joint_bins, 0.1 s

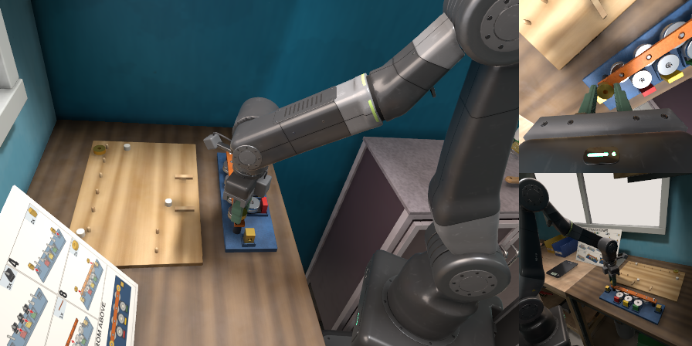R joints -12 30 99 0 51 -166, 483 25 932, 0 0 -100, -3 -100 0, 29. Torso joints 443. Base. Camera 335 555 1509, 18 -75 -64, -92 -36 17

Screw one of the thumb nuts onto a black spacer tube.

128 128 128 128 128 128 1 128 128 128 128
